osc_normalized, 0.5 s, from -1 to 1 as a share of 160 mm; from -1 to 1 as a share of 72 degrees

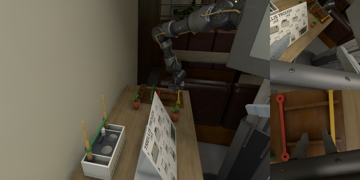R -77 -605 88, -30 -39 -87, -78 63 -1, 32. L 359 52 517, -36 -76 -54, -93 26 25, 110. Camera 768 120 695, -48 -73 -49, -84 54 0

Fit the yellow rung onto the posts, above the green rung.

[-0.308, 0.022, -0.149, -0.002, 0.005, -0.093, 0.42, 0.000, 0.000, 0.000, 0.000, 0.000, 0.000, -1.00]
